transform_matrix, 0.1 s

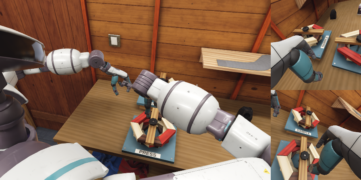R 560 -56 252, 1 -1 -100, 100 5 1, 42, tips 21 15 153, 21 101 155, 9 54 93. L 643 224 182, -11 -24 -96, -90 43 -1, 32, tips 21 -22 153, 22 -94 155, 8 -54 93. Base. Camera 3 -376 839, 63 49 -60, 62 -78 1
right matrix: -0.047 0.999 0.010 0.560 0.999 0.047 -0.005 -0.056 -0.006 0.009 -1.000 0.252; gripper: 0.042; thumb: 0.021 0.015 0.153; index: 0.021 0.101 0.155; middle: 0.009 0.054 0.093
left matrix: -0.414 -0.904 -0.107 0.643 -0.871 0.428 -0.241 0.224 0.264 -0.006 -0.965 0.182; gripper: 0.032; thumb: 0.021 -0.022 0.153; index: 0.022 -0.094 0.155; middle: 0.008 -0.054 0.093
base: 0.000 0.000 0.000

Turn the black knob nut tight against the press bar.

right matrix: -0.047 0.999 0.003 0.556 0.999 0.047 -0.009 -0.057 -0.009 0.003 -1.000 0.263; gripper: 0.043; index: 0.022 0.101 0.155; middle: 0.009 0.054 0.092
left matrix: -0.414 -0.904 -0.107 0.644 -0.871 0.428 -0.240 0.224 0.263 -0.007 -0.965 0.182; thumb: 0.021 -0.021 0.153; middle: 0.008 -0.054 0.092
